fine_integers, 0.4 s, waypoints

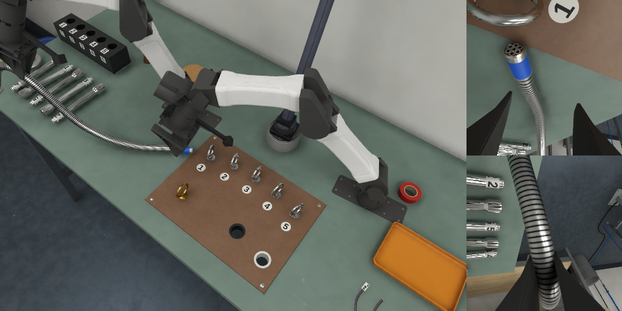R 338 -605 1051, 33 -32 -89, 91 34 22, 19. L 223 -211 889, 16 -45 -88, 98 17 10, 62. Camera 663 200 1695, -50 -28 -82, -52 86 2
33845,-60542,105064,15680,21545,-856,1919,22348,-21140,88921,17588,20365,-3310,6200

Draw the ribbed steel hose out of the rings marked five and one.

33861,-60566,105065,15667,21494,-858,918,22355,-21134,88921,17443,20457,-3274,6207
